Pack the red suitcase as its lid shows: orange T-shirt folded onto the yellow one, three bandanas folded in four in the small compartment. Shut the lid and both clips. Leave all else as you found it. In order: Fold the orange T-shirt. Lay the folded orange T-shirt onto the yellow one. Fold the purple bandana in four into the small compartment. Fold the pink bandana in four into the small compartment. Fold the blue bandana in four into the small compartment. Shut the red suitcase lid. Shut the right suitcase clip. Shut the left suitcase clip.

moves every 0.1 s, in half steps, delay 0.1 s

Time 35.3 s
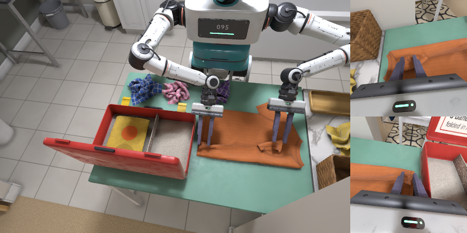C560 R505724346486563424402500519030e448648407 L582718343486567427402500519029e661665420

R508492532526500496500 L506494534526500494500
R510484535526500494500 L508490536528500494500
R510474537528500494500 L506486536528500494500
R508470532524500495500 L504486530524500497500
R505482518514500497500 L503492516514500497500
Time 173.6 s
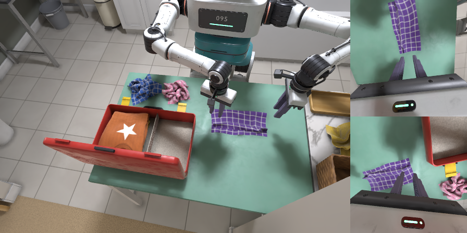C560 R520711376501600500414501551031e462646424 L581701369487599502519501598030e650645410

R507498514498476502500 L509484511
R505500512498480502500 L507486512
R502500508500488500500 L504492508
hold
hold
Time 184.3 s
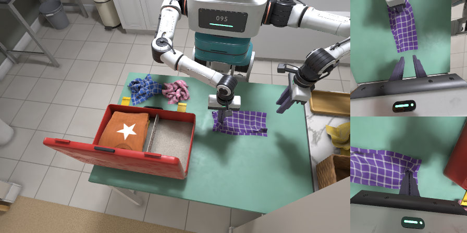C560 R527732379499600500401499512002e467657422 L583698372487599502519500598030e652645412

R494500500
R494500500
hold
hold
hold
R500494500
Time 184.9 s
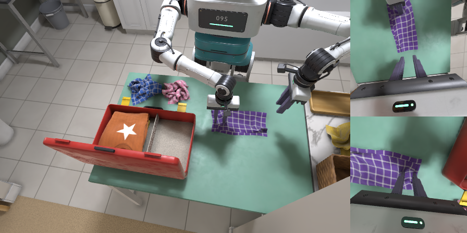C560 R526732379499600500401499512027e466657423 L583698372487599502519500598030e652645412

R500488500
R500488500
R500492500500500500523
R500494500
hold
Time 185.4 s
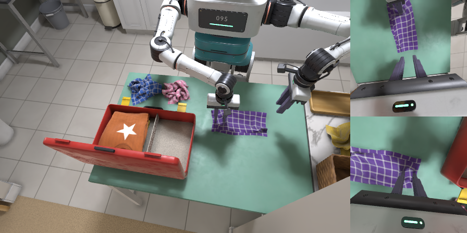C560 R526729379499600500401499512027e466656423 L583698372487599502519500598030e652645412

hold
hold
R502504500
R502508500
R500510500
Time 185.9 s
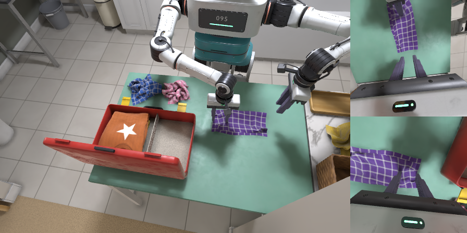C560 R526730379499600500401499512050e466656423 L583698372487599502519500598030e652645412

R500508500
R500506500
hold
hold
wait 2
R500504500
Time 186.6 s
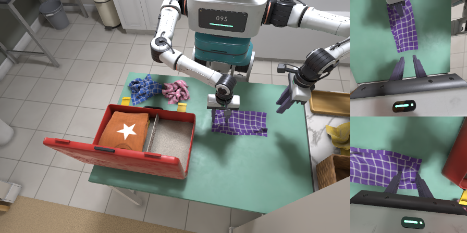C560 R526731379499600500401499512050e466656423 L583698372487599502519500598030e652645412

hold
R500506500
R500504500
R500506500
R500506500
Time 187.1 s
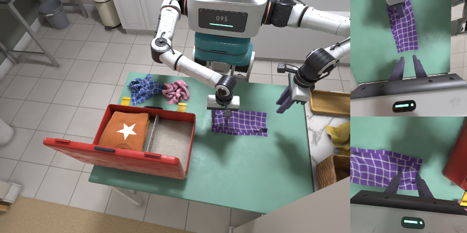C560 R526732379499600500401499512050e466657422 L583698372487599502519500598030e652645412

R500508500
R500508500500500500495
R502506500
R504506500500500500490
R506506500
R508506500500500500490
R508506500
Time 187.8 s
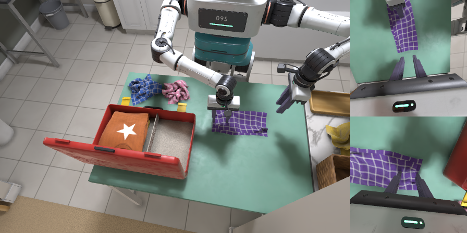C560 R527732379500600500401500512050e467657422 L583698372487599502519500598030e652645412

R506506500
R504506500500500500490
R506506500500500500490
R506506500500500500497
R506506500500500500490
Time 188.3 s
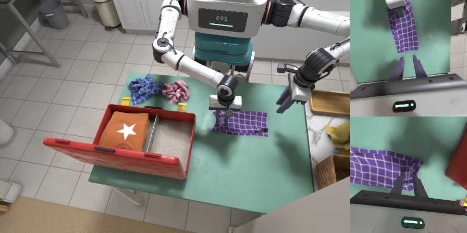C560 R529732379499600500401499512027e468657422 L583698372487599502519500598030e652645412

R506506500
R506506500500500500497
R506506500
R506506500500500500495
R506506500
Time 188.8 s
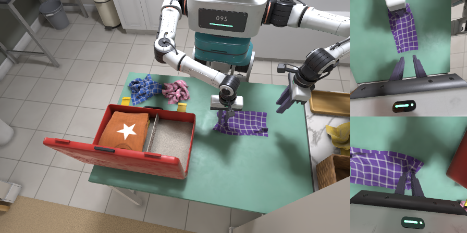C560 R530732378499600500401499512013e470657422 L583698372487599502519500598030e652645412

R506506500500500500497
R506506502
R506508502
hold
R502506500500500500495
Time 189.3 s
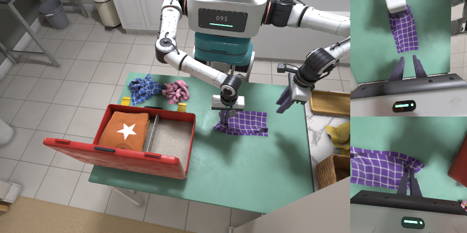C560 R531732378499600500401499512010e471657422 L582698372487599502519500598030e652645412

R502506500500500498495
hold
hold
R500508500
R500508500502500500490
hold
